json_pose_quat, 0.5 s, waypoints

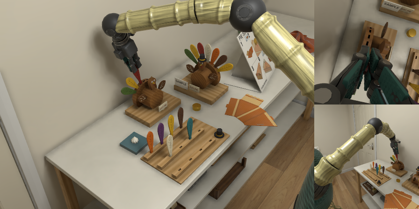R 941 -305 237, -7 -36 -93, -98 19 0, 4. Base. Camera 201 707 966, 43 -68 -60, -86 -51 -4
{"arm": {"position": [0.941, -0.305, 0.237], "rotation": [0.146, 0.626, -0.757, 0.120], "gripper": 0.004}, "base": [0.000, 0.000, 0.000]}

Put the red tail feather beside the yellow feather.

{"arm": {"position": [0.942, -0.305, 0.236], "rotation": [0.147, 0.626, -0.757, 0.119], "gripper": 0.000}}
